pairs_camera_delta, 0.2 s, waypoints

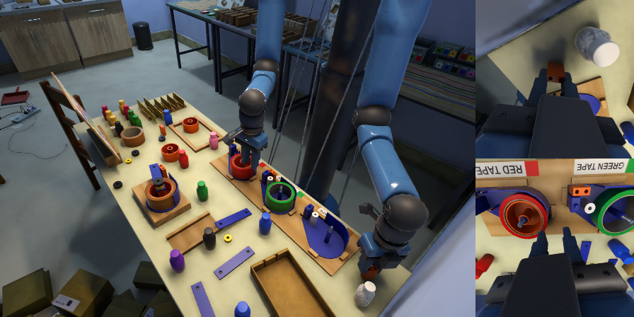R 42 12 896, 1 76 65, 74 44 -52, 29. L 339 278 690, 0 75 66, -100 4 -4, 27. Base. Camera 694, 0 -75 -66

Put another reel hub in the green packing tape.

R: position x=-32 y=-29 z=+29 rotation rx=+0.4 ry=+5.8 rz=+5.5 | L: position x=+0 y=+0 z=+0 grip=-26 | base forward=+0 left=+0 turn_left=+0.0
